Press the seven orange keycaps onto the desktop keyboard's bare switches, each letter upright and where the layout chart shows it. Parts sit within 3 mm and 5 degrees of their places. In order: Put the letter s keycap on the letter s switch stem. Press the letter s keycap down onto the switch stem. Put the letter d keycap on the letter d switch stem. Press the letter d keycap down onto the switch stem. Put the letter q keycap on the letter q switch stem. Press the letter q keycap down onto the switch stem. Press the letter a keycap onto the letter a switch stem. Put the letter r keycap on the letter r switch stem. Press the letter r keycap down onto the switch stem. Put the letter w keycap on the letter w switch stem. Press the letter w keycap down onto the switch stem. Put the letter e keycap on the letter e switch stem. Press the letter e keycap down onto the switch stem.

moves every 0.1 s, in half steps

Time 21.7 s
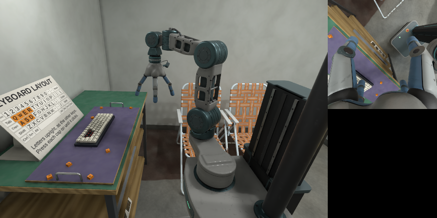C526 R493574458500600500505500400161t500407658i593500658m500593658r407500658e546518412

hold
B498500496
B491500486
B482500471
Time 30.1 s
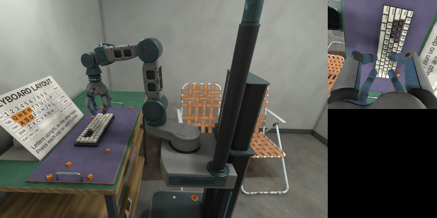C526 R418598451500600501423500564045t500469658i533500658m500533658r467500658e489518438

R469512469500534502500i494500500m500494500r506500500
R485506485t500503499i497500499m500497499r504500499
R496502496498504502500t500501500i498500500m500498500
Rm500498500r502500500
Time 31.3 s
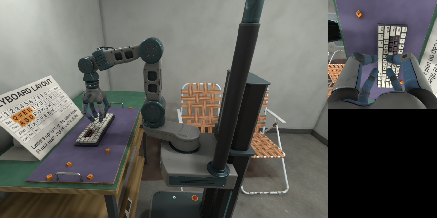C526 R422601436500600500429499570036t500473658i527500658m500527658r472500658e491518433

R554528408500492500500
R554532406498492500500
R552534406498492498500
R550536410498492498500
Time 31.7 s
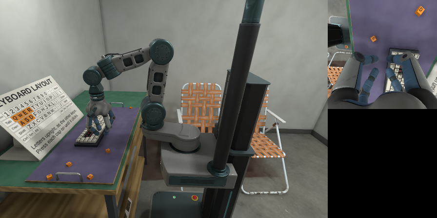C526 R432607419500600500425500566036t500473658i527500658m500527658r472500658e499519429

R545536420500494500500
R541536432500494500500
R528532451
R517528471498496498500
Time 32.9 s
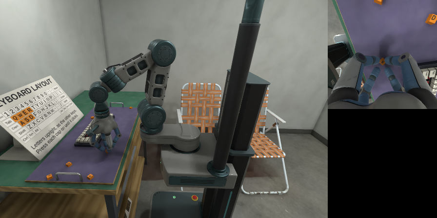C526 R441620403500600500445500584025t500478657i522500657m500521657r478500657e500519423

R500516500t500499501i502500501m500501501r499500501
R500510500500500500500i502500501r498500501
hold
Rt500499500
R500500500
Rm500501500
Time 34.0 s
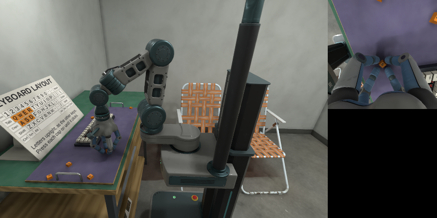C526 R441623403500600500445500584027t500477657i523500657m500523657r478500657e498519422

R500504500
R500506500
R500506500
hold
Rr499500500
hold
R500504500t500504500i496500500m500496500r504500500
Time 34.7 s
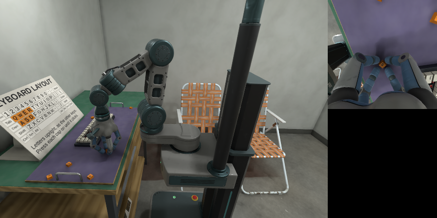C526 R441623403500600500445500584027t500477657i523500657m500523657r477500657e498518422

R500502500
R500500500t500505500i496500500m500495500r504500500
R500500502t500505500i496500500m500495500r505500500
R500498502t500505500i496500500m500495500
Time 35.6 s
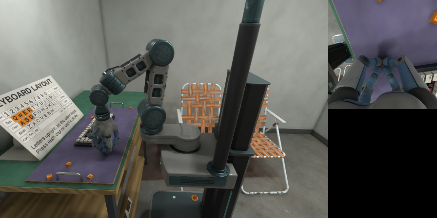C526 R441622403500600500445500584011t500485658i515500658m500515657r486500658e499519422

Rm500495498
Ri496500498
R500494500t500503499
R498484502500502500500
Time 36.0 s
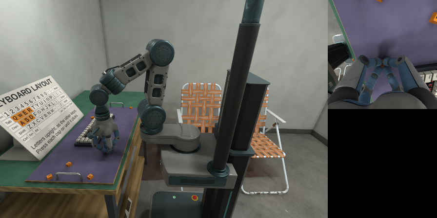C526 R441622403500600500445500584010t500485657i515500657m500515657r486500657e499519422

R492474506500508500500
R483466515500516500500
R463462532500528500500
R444462550500536500500
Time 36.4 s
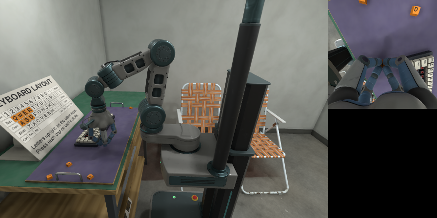C526 R435614408500600500459500591010t500485657i515500657m500515657r486500657e500519423

R429468563500542500500
R423476569500544500500
R425484569500544500500
R431492561502538500500
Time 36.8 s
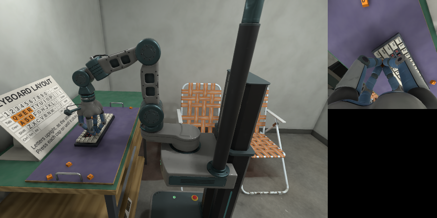C526 R421610421501600499486501599010t500485657i515500657m500515657r486500657e488518423

R446500546502530502500
R463506530502522502500
R483506515500512502500
R494504506
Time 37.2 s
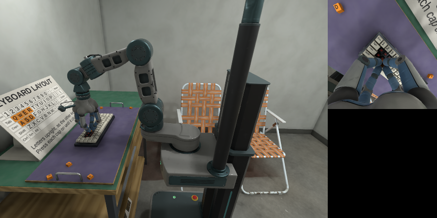C526 R413610428500600500503500600010t500485657i515500657m500515657r486500657e480519425

R500500500
hold
hold
hold
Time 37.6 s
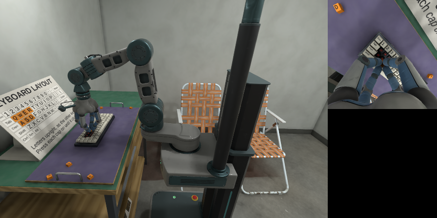C526 R413610428500600500503500600010t500485657i515500657m500515657r486500657e480519425

R502512498
R502520498
R502520498
R500512498
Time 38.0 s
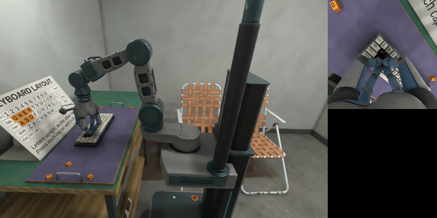C526 R413614428500600500503500600010t500485657i515500657m500515657r486500657e479519425

R500508500
Rt500502499i497500498m500497498r503500498
Rt500501500i499500500m500499500r501500500
R500502500t500499500i501500500m500501500r499500500
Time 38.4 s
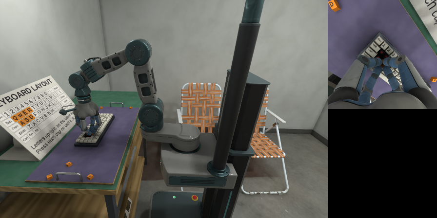C526 R413615428500600500503500600011t500485658i516500658m500515658r485500657e479519425

R500500500t500497500i503500500m500503500r497500500
R500498500t500495500i505500500m500505500r495500500
R500494500t500488500i512500500m500512500r488500500
R500494500t500490500i509500500m500510500
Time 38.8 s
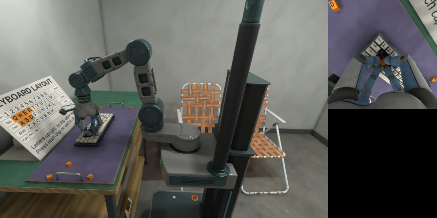C526 R413614428500600500503500600028t500476658i524500658m500523658r478500657e479519425

Re502500506
hold
Ri501500500
hold
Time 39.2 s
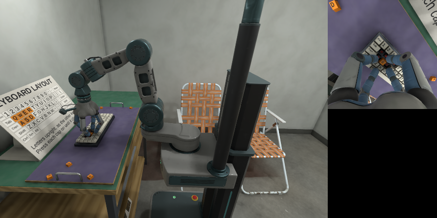C526 R413614428500600500503500600036t500472658i527500657m500527658r473500657e479519425

R500498498
R501494488492500500500
R499490476484500499500
R499490474480500501500
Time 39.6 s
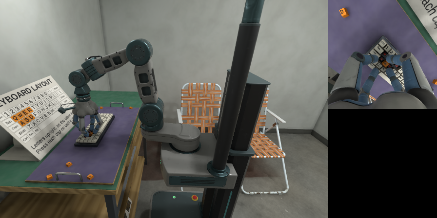C526 R413612424500600493503507600036t500472658i527500658m500527658r473500657e479519426

R499496474482500501500
R499504484488500499500
R498512494
R500514500
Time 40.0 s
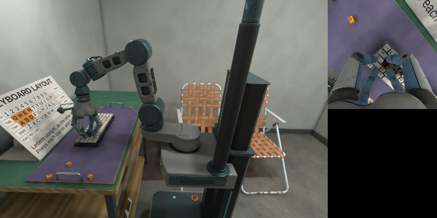C526 R413614421500599486503514599036t500472658i527500658m500527658r473500657e478519427

R500512500
hold
R500504500
Rm500502501
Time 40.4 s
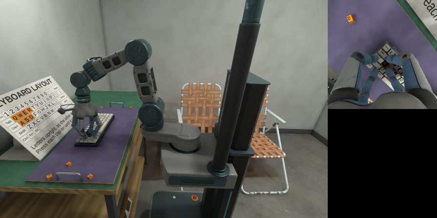C526 R413614422500599486503514599035t500472658i527500658m500526657r473500657e478519427

hold
R500502498500500500500m500503501
R500490498508500500500m500503502
R498478494516496501500m500503502
R497476472518482501500m500501501
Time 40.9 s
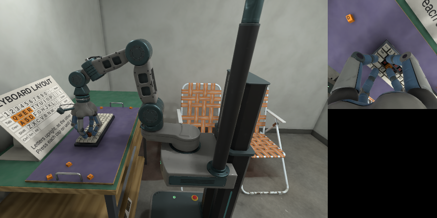C526 R413612421500600492502508600037t500472658i527500658m500529658r473500657e479519425

R494486448518462501500m500499499
R489498421512440501500
R488506403506424500500
R488514395502418500500
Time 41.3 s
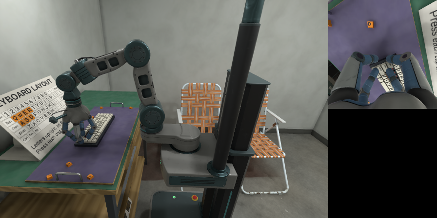C526 R411611406500600500462500593036t500472658i527500658m500527657r473500657e477519418

R488518395500418502500
R490520401498424500500
R490522415498432500500
R493526440498448500500
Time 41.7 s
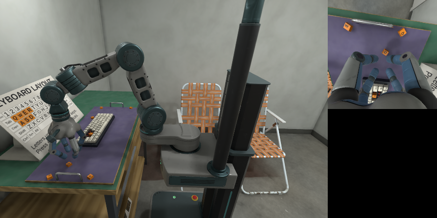C526 R408615386500600500419500558036t500472658i527500658m500527657r473500657e470522410

R496526462500464502500
R499516482500480502500
hold
hold
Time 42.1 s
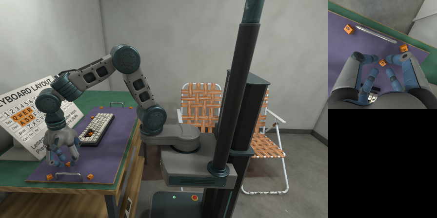C526 R408619380500600501410499543036t500472658i527500658m500527657r473500657e467523407

hold
hold
R496508506500504500500t500505500i496500500m500496500r504500500
R494516510500508500500t500503499i495500499m500496499r504500499
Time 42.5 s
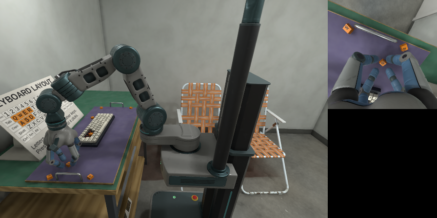C526 R407620381500600501411499545032t500475658i526500658m500526657r474500657e467523407

R496518508t500504500i496500500m500496500r504500500
R498512502t500503499i496500499m500497499r504500499
R500508500t500504500i496500500m500497500r503500500
Rt500505500i496500500m500497500r504500500
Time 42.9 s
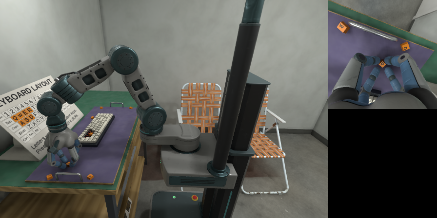C526 R407623382500600500411499546024t500479657i521500657m500522657r478500657e466524407

Ri496500501m500497501r503500501
Rt500504501i496500501m500497501r503500501
Rt500505500i495500500m500496500r504500500
Rt500505500i494500500m500495500r505500500
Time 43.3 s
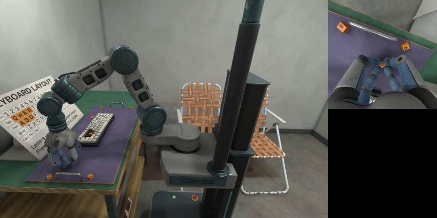C526 R407623382500600500411499546014t500485658i516500658m500518657r483500657e466524407

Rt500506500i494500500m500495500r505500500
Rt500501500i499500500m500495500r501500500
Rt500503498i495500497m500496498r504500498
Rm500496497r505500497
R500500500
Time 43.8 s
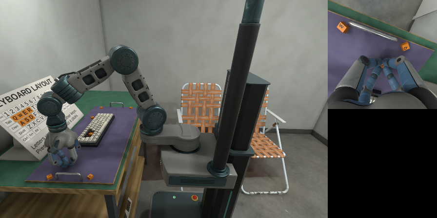C526 R407623382500600500411499546011t500487657i514500658m500516657r484500658e466524407

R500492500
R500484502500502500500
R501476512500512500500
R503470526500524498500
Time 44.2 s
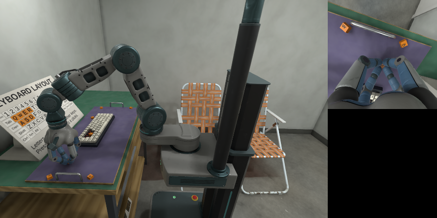C526 R407619383500600500414499552009t500487657i513500657m500515657r485500657e467523408

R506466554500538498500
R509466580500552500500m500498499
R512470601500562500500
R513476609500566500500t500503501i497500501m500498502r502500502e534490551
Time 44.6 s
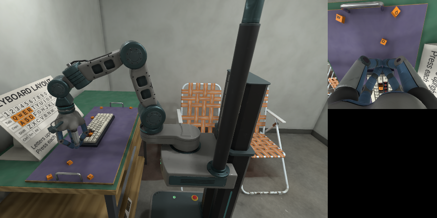C526 R409612401500600500441500580006t500488657i512500657m500513656r487500656e474520415

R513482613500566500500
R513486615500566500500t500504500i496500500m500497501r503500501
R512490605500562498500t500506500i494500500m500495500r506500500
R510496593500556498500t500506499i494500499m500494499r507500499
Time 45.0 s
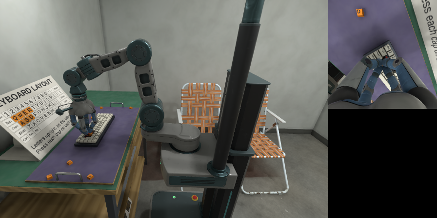C526 R412609424500600499484501599004t500489660i511500660m500512659r488500659e479519424

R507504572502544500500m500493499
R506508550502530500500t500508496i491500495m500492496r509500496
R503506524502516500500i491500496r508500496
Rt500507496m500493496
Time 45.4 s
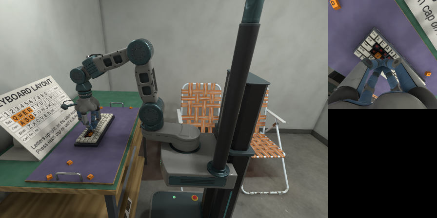C526 R413611433500600500503500600002t500490660i511500660m500511659r489500660e480519427

R500500500i491500496r508500496
Rt500507496i490500495m500492496r509500495
Rt500508496
R500496500t500506497i492500496m500493497r507500496
R500488500t500497498i501500497m500502498r498500498
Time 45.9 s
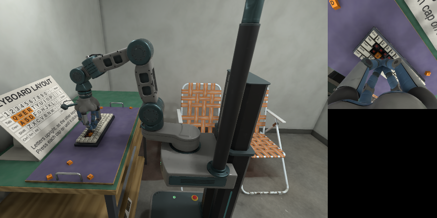C526 R413610433500600500503500600002t500490659i510500660m500511659r489500659e480519427

R498484490500494500500t500486500i512500498m500512499r488500498
R495488468500482500500t500485500i517500499m500516499r484500499
R493496440500466500500t500487499i514500499
R490506415500452500500
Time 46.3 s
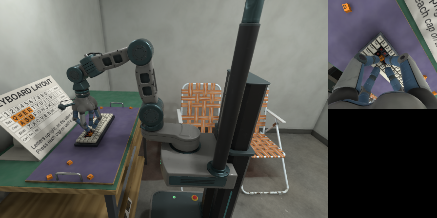C526 R412608429500600500494500600028t500477659i522500658m500523658r477500658e480519425

R488512401500444500500
R488514397500442500500i501500500
R488516397498442500500
R488520399498442500500
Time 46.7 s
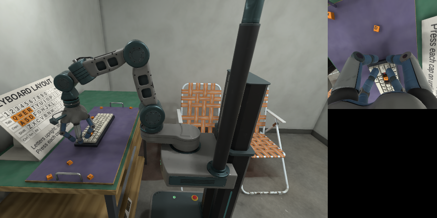C526 R409611405500600500450500587036t500472657i527500657m500528658r473500658e476520418

R488524403500444500500
R490526411500448500500
R491526428498456500500
R494526450498466500500
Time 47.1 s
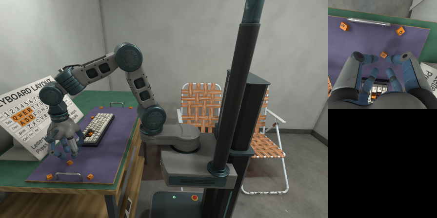C526 R407616387500600500421500562036t500472657i527500657m500528658r472500658e469522410

R497520472500480500500
R500510490500492502500
R500502498
hold
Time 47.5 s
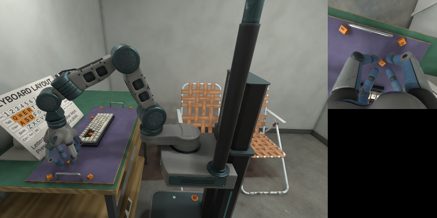C526 R407619383500600500416499554036t500472657i527500657m500528658r472500658e467523407

hold
R500508506500494500500i499500500m500498499r503500499
R500516510500490500500t500503499i495500498m500494498r506500498
R498518508t500504500i496500500m500496500r504500500
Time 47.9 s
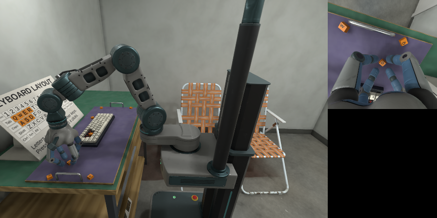C526 R407621384500600500414500551034t500473657i526500657m500526657r475500657e467523408

R498512504t500501500i497500499m500497499r503500499
R500508502t500502500i497500499m500497499r503500499
Rt500504501i497500501m500496501r504500501
R500502500m500498501r503500501
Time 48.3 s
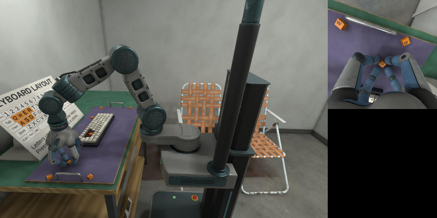C526 R406623384500600500414500550026t500477657i522500656m500522656r479500657e466523408

Rt500504500i498500501m500497501r503500501
Rt500506500i496500500m500496500r505500500
Rt500506500i495500500m500495500r505500500
Rt500505500i495500500m500495500r505500500
